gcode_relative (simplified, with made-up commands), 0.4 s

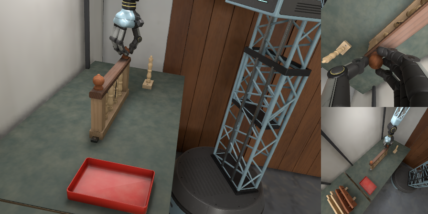R 602 -138 237, 0 0 -100, 92 40 0, 31, tips 0 -25 175, 30 14 175, 0 29 179, -30 14 175. Camera 772 955 571, -28 -83 -49, -96 25 13

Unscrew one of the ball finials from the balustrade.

G91 G1 X0.7 Y0.3 Z-0.9 A0.2 B-0.3 C41.7 S16.0
M100 (middle) 0.0 1.6 0.2
